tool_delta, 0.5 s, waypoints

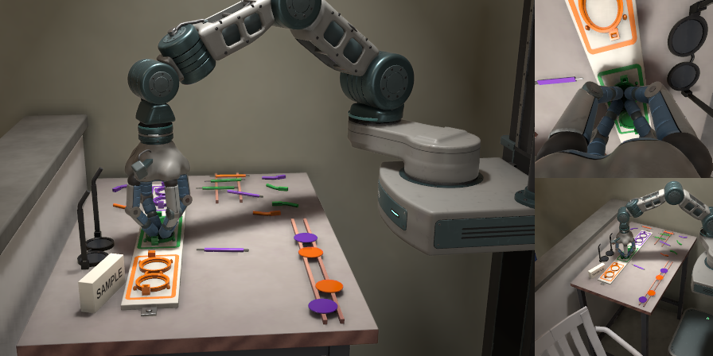R -193 464 1156, 0 100 0, -60 0 80, 11, tips 0 -15 157, 15 0 157, 0 15 157, -15 0 157. Base. Camera 494, 0 31 95, 100 0 0

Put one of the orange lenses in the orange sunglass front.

R500500478500500500502t500498501i501500501m500501501r498500501 B500500500
